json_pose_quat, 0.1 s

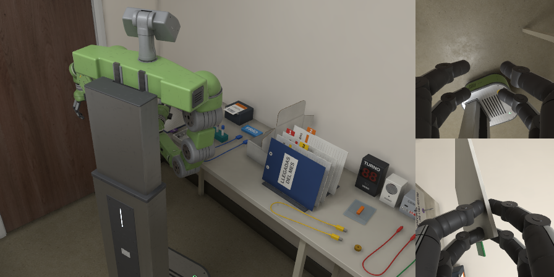R 493 298 180, 89 41 18, -11 -19 97, 0, tips 18 -7 146, 18 8 147, -18 8 147, -18 -7 145. L 235 623 105, 0 0 -100, 90 -44 0, 33, tips 18 25 147, 18 -25 147, -18 -25 147, -18 25 147. Base. Camera -989 -901 1198, 70 45 -55, 55 -83 2
{"right": {"position": [0.493, 0.298, 0.180], "rotation": [0.373, 0.378, 0.515, 0.673], "gripper": 0.000, "thumb": [0.018, -0.007, 0.146], "index": [0.018, 0.008, 0.147], "middle": [-0.018, 0.008, 0.147], "ring": [-0.018, -0.007, 0.145]}, "left": {"position": [0.235, 0.623, 0.105], "rotation": [0.000, -0.849, -0.529, 0.001], "gripper": 0.033, "thumb": [0.018, 0.025, 0.147], "index": [0.018, -0.025, 0.147], "middle": [-0.018, -0.025, 0.147], "ring": [-0.018, 0.025, 0.147]}, "base": [0.000, 0.000, 0.000]}

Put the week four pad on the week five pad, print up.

{"right": {"position": [0.492, 0.297, 0.178], "rotation": [0.375, 0.376, 0.512, 0.676], "thumb": [0.018, 0.014, 0.135], "index": [0.019, -0.032, 0.115], "middle": [-0.018, -0.032, 0.114], "ring": [-0.017, 0.024, 0.126]}, "left": {"position": [0.234, 0.622, 0.106], "gripper": 0.034}}
